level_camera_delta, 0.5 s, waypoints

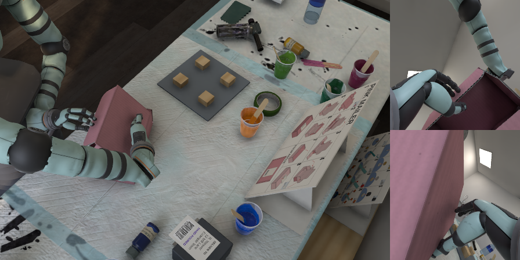R -115 994 665, 4 84 54, -20 -52 83, 81, tips 18 -8 104, 18 88 105, 3 88 106. L -254 946 660, 96 18 -22, -18 98 3, 23, tips 12 -20 104, 17 -54 105, 0 -57 105. Base. Camera 1089, 4 82 57, 100 -5 0

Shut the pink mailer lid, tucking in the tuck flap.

R498501501498499500499t501503501i500500500m500500500 L498519500503500522513t501503500i500491500m506491499 B500500500
